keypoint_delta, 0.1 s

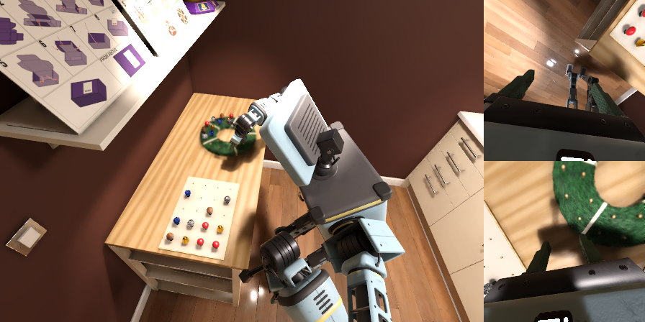R -25 895 945, -31 94 16, 42 -2 91, 56. L 101 733 201, -1 100 0, -18 0 98, 110. Base. Camera 1837, 2 73 68, 100 -3 0

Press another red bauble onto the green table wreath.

R488500451504500488487500494 L500500500 B500500500
